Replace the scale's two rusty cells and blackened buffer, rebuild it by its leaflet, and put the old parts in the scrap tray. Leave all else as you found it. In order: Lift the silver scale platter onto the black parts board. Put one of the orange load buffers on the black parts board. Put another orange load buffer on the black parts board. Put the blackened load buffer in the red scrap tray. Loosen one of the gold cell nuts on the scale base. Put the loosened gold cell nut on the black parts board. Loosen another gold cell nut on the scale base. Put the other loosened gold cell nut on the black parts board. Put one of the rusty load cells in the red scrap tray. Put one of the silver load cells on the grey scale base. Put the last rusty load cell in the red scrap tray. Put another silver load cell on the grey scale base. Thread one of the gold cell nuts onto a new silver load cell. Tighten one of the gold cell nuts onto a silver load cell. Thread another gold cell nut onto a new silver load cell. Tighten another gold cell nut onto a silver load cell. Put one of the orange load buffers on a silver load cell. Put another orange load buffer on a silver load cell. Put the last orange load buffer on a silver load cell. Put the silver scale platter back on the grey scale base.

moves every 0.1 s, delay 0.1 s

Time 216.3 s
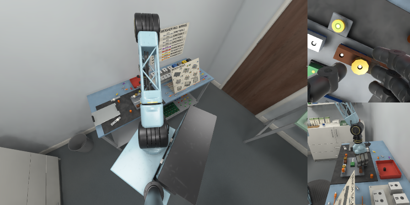C555 R477717451499600500576500565036t500469676i530528678m500529678r470528678e489549392

R499500501500559499500
R499499501500559499500e468502495
R500500501500559499500
R501500500500560500500
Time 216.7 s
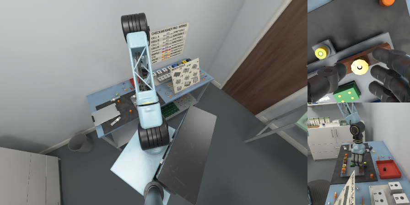C555 R477717452500600500599500486036t500469676i530528678m500529678r470528678e476550390

R500500500501560500500
R500500500501559499500e469506495
R501500501500558499500
R501501501500556500500
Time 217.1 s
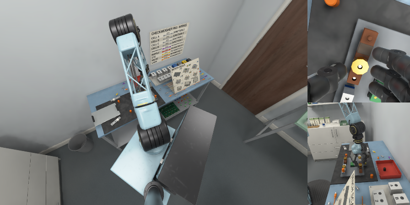C555 R477717452500600500556500417036t500469676i530528678m500529678r470528678e464552388

R501505500500551500500
R501508499500542500500t500501500i500498500m500498500r500498500
R501509500500528500500t500505500i500495500m500494500r500495500
R501506500500514500500t500508500i500491500m500491500r500492500e487509500
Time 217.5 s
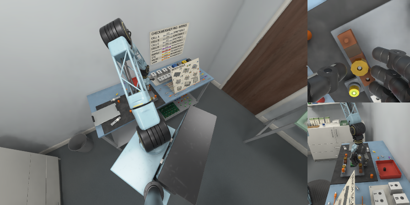C555 R478719452500600500491500400035t500470676i530527678m500528678r470527678e455557388

R500503499500505500500t500511500i500494500m500498500r500490500e491505499
Rt500504500i500495500m500501499r500496500e496502499
R500500501t500499500i500495500r500496500
Rt500502499i500499500m500494499r500501500
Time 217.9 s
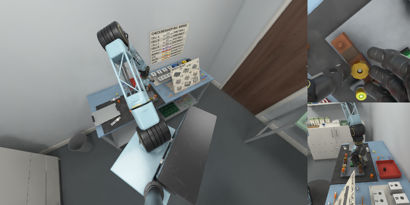C555 R478720452500600500484500401027t500477676i530519678m500527678r470519678e452559388

Rt500505498i500499499m500492499r500499499
R500500500500495500500t500508497i500498499m500492499r500498499
R500500500500488500500i500498499
R499499500500473500500m500492498
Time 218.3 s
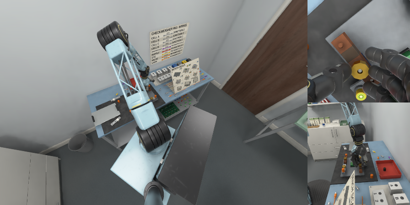C555 R478720452500600500488500401024t500478675i530517677m500525679r470517677e453558388

R499499499500457499500t500507498
R499500499500447500500e528490505
R499500499500444500500r500499500
R499500499500444500500i500499500
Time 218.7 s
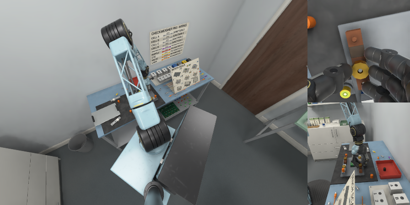C555 R477720452500600500547500412024t500478675i530517677m500525679r470517677e463555389

R499500499500444500500e531492506
R500500499499444500500
R500500499499444500500
R500500499500444500500
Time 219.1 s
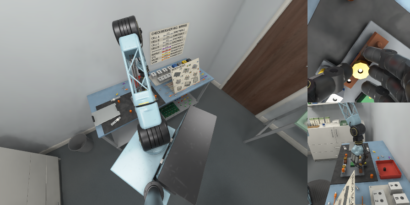C555 R477720452500600500596500472024t500479675i530516677m500525679r470516677e474553392

R501500498500444500500e533497504
R501500499500444501500m500490498
R501500499499444501500
R502500499500444500500
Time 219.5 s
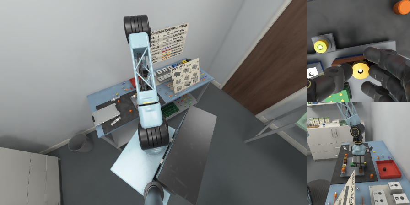C555 R477720451500600500587500549023t500479675i530516677m500525679r470516677e487551393

R501501500500444500500
R501500500500444500500
R502500500499444500500
R501501500500444500500e533505505
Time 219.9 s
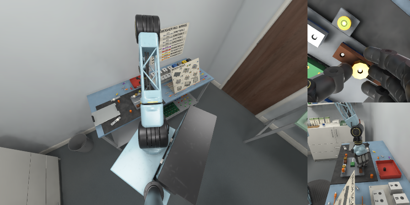C555 R477719451500600500526500597023t500478675i530516677m500525679r470516677e497552395

R501501500500445500500
R501500501500445500500
R501501501499444500500
R501501501500444500500
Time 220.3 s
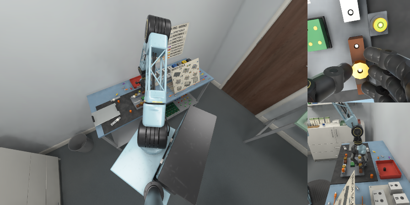C555 R478720451501600500450500586023t500478675i530516677m500524679r470516677e510554396

R501501501500446501500e534512503
R500500501500447500500
R500501501500447500500
R500501501500447500500i500499500m500490497r500499500e530515503
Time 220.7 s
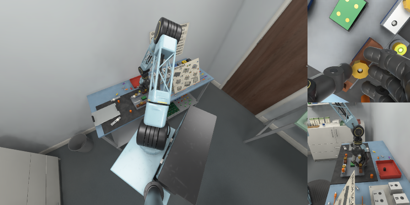C555 R478719451500600500404500527023t500478675i530516677m500525679r470516677e521558397

R500501501499448500500
R499501501499449500500
R499501501500450500500
R499501500500451501500e525516501
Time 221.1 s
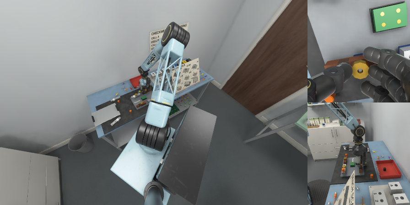C555 R478720452500600500411500455023t500478675i530515677m500525679r470515677e533564398

R499501500500452501500
R499501500500453500500e526520501
R498501500500453500500e525521501
R499501500500454500500
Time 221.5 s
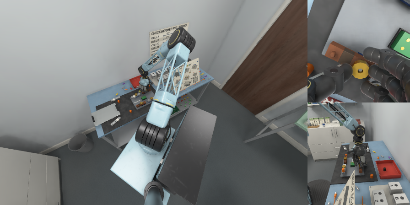C555 R478719452500600500459500409023t500479675i530515677m500525679r470515677e543572398

R499501500500454500500t500506499m500489496e518515500
R498501499500454500500
R499501499500455500500e515517501
R499501499500459500500t500503499m500495499
